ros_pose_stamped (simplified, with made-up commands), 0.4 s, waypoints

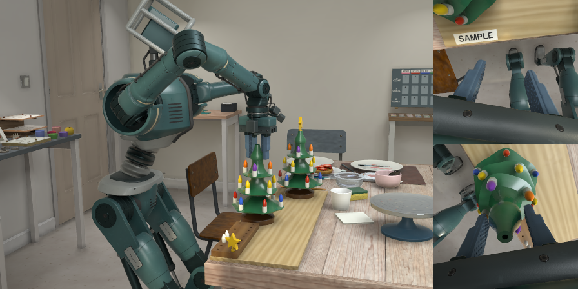R 414 -76 228, 0 0 -100, 97 -26 0, 50. L 356 173 185, 0 0 -100, -33 -94 0, 55. Base. Camera 787 -1558 535, -32 93 -18, 95 32 -2
right_pose: {position: {x: 0.4138, y: -0.0762, z: 0.2281}, orientation: {x: -0.793, y: -0.609, z: -0.002, w: 0.000}}
right_gripper: {position: 0.0498}
left_pose: {position: {x: 0.3560, y: 0.1734, z: 0.1845}, orientation: {x: 0.986, y: -0.168, z: -0.002, w: 0.001}}
left_gripper: {position: 0.0549}
base: {forward: 0.0000, left: 0.0000, turn_left: 0.000}

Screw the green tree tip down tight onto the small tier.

right_pose: {position: {x: 0.4133, y: -0.0760, z: 0.2270}, orientation: {x: -0.743, y: -0.669, z: -0.002, w: 0.001}}
right_gripper: {position: 0.0569}
left_pose: {position: {x: 0.3560, y: 0.1734, z: 0.1843}, orientation: {x: 0.986, y: -0.168, z: -0.002, w: 0.001}}
